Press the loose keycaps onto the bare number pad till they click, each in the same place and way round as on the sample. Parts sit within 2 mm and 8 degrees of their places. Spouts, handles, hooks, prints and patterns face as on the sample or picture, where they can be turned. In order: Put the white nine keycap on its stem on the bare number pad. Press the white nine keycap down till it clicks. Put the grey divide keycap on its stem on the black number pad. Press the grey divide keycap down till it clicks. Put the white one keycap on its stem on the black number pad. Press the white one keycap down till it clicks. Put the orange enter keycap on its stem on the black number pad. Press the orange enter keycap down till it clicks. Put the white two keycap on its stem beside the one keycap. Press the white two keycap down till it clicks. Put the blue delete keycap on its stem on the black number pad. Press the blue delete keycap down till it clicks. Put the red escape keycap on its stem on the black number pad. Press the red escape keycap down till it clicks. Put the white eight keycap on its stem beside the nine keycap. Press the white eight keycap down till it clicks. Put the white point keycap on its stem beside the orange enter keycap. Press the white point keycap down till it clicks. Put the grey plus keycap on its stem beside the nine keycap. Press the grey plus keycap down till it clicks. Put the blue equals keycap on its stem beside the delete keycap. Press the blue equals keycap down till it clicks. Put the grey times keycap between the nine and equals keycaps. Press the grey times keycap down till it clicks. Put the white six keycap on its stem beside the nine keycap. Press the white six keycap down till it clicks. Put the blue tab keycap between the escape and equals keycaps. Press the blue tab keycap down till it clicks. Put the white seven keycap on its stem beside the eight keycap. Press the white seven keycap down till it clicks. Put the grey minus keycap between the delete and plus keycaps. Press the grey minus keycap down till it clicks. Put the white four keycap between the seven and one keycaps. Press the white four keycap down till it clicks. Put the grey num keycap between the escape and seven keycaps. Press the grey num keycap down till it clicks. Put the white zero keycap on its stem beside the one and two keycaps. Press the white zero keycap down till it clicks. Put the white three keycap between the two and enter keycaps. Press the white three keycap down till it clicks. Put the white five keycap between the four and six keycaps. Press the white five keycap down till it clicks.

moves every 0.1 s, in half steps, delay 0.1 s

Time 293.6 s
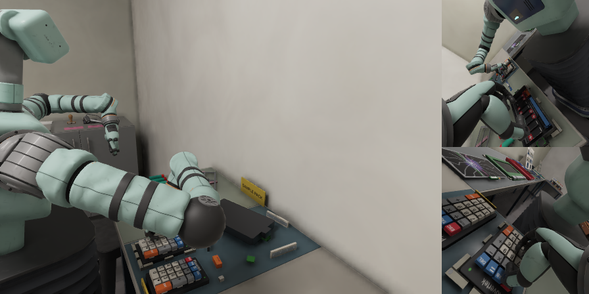C518 R464618408515599492414509450017t514519591i514559591m506537562e493570356 L401586490500600500445500583017t514481591i514440592m505463562e319545523

R503516500501500499500
R504522498503498497500i499502501
R506522500
Ri499502504
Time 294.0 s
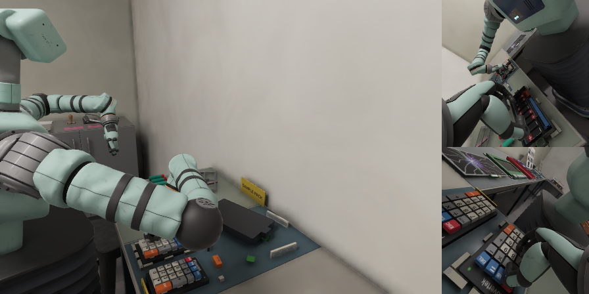C518 R464619408516599493414510450016t514519590i515558588m506537562e492571356 L400586489501600500445500583017t514481591i514440592m505463562e319545523

R506520500i498502505
Rt499500501i498503506
Ri497503507
hold
R506518500t498496501i496508507
R506508500t499489501i496516507
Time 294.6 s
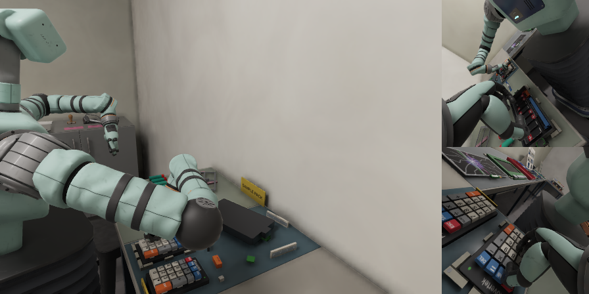C518 R464619408515599493414509449016t514519590i515559589m506537562e492571356 L401586489500600500445500583017t514481591i514440592m505463562e319545523

R506494500t497483506i495526511
R501472499501502496500t499486506i496525509
R498454496t500493505i498523506
R504454496501510499500i500514500e505476491
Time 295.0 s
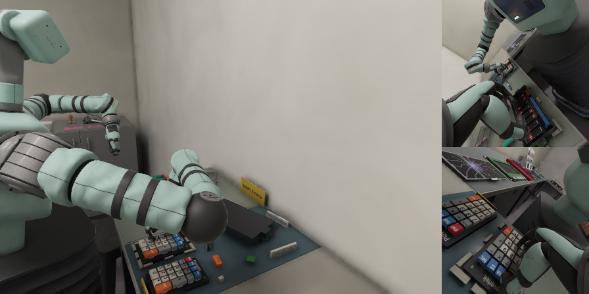C518 R465615409516598493414510450042t512503596i511580599m506537562e494568356 L401586490500600500445500583017t514481591i514440592m505463562e319545523

R514460500503520500500i502496500
R531472502503532503500i501491499
R545480504503544506500i501491499
R553482506504552504500
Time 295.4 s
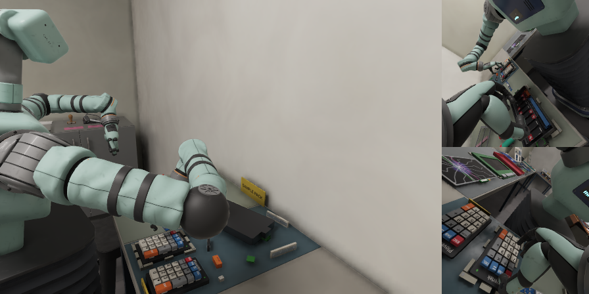C518 R470607409513599491406510467042t513503598i512578599m506537562e494563353 L401586489500600500445500583017t514481591i514440592m505463562e319545523

R555482505504556504500
R554482504506558505500
R555482503506558503500
R557482504507556501500
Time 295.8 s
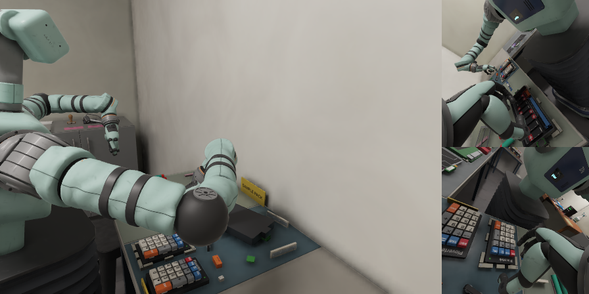C518 R484603410504600491402506517041t513503598i512576598m506537562e493559342 L401586489500600500445500583017t514481591i514440592m505463562e319545523

R555482505507556501500
R554482504507558501500
R554482504507558501500
R554482504507556498500
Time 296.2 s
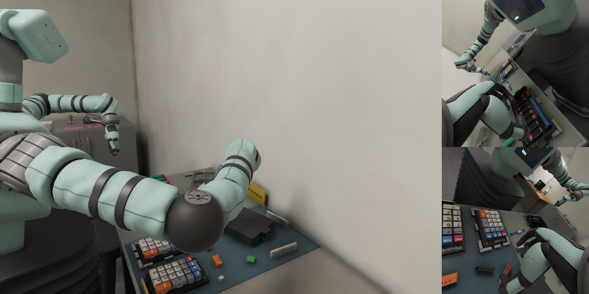C518 R497599412500600495418502558041t513503598i512576598m506537562e491557335 L401586489500600500445500583017t514481591i514440592m505463562e319545523

R551484504507554498500
R543484504507546498500
R534486502504536498500
R520492499501522499500
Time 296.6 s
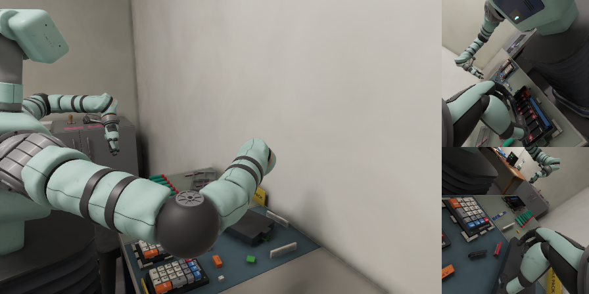C518 R506597413500600500441500581041t513503598i512576598m506537562e490555332 L401586489500600500445500583017t514481591i514440592m505463562e319545523

R507496501501510499500
R501496501501504499500
hold
hold
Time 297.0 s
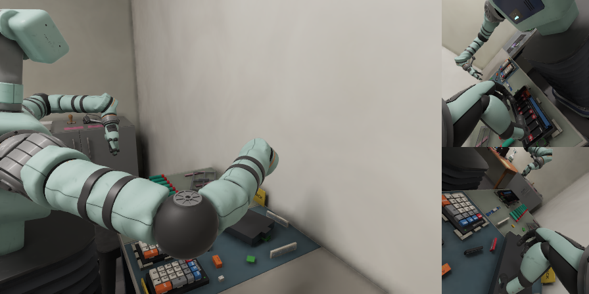C518 R508596413500600500448500586041t513503598i512576598m506537562e489554330 L401586489500600500445500583017t514481591i514440592m505463562e319545523

hold
hold
hold
hold
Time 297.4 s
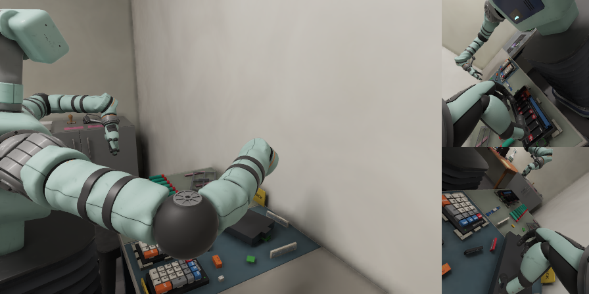C518 R508596413500600500448500585041t513503598i512576598m506537562e489554330 L401586489500600500445500583017t514481591i514440592m505463562e319545523

hold
hold
hold
hold
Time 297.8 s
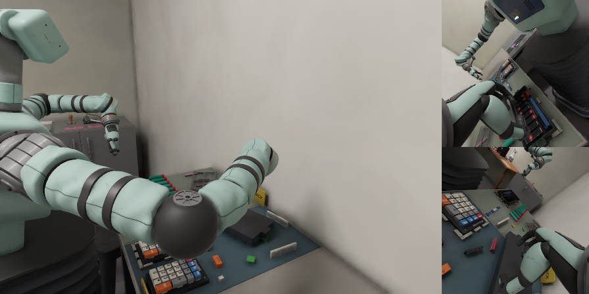C518 R508596413500600500448500585041t513503598i512576598m506537562e489554330 L401586489500600500445500583017t514481591i514440592m505463562e319545523

done
